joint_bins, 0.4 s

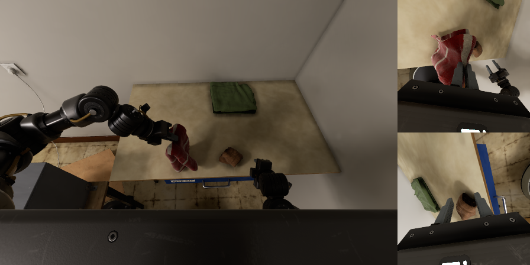R joints -7 31 -51 121 55 -67 101, 376 -259 914, 57 -8 -82, -81 11 -58, 50. L joints 54 39 -66 123 -66 -25 151, 439 98 1069, 19 -54 -82, -11 -84 53, 8. Torso joints 945. Base. Head 0 58. Camera 119 -1 1626, 53 0 -85, 0 -100 0

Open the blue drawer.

129 129 129 127 121 127 134 116 128 127 128 125 128 129 126 10 128 66 130 114 128 128
